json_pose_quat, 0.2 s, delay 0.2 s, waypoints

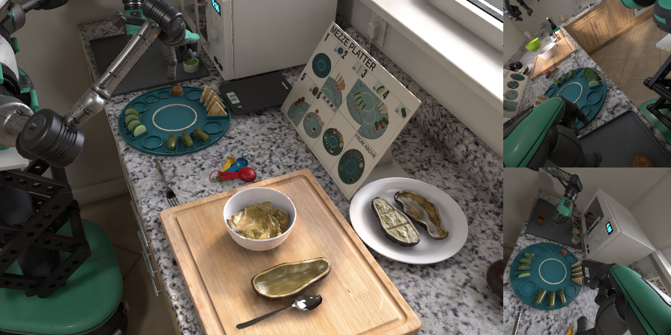R 472 -330 290, 0 0 -100, 50 87 0, 29, tips 16 16 107, 16 78 108, 6 43 75, -10 41 66, -21 39 59. L 444 104 103, -16 -1 -99, 3 100 -1, 30, tips 15 -16 124, 15 -78 126, 6 -43 74, -10 -40 66, -21 -39 60. Base. Camera 211 -1401 973, 29 68 -67, 92 -39 0
{"right": {"position": [0.472, -0.330, 0.290], "rotation": [0.001, -0.258, -0.966, 0.002], "gripper": 0.029, "thumb": [0.016, 0.016, 0.107], "index": [0.016, 0.078, 0.108], "middle": [0.006, 0.043, 0.075], "ring": [-0.010, 0.041, 0.066], "little": [-0.021, 0.039, 0.059]}, "left": {"position": [0.444, 0.104, 0.103], "rotation": [0.079, -0.014, -0.997, 0.005], "gripper": 0.030, "thumb": [0.015, -0.016, 0.124], "index": [0.015, -0.078, 0.126], "middle": [0.006, -0.043, 0.074], "ring": [-0.010, -0.040, 0.066], "little": [-0.021, -0.039, 0.060]}, "base": [0.000, 0.000, 0.000]}

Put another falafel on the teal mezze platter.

{"right": {"position": [0.471, -0.330, 0.290], "thumb": [0.015, 0.017, 0.107], "middle": [0.006, 0.043, 0.074], "ring": [-0.010, 0.041, 0.065]}, "left": {"position": [0.409, 0.151, 0.088], "rotation": [0.087, -0.010, -0.996, 0.002], "gripper": 0.031, "thumb": [0.015, -0.016, 0.125], "middle": [0.006, -0.044, 0.073]}}
